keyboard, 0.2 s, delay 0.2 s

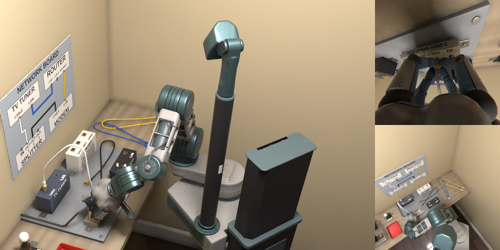R -220 1250 1167, -47 81 34, -88 -42 -23, 13, tips 0 -16 156, 16 0 157, 0 15 157, -15 0 157. Base. Camera 1312, 4 61 79, 100 -7 0

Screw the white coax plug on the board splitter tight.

> r1 s1 q7 z8 thumb 0 -5 -1 index 4 0 -1 middle 0 6 0 ring -6 0 0
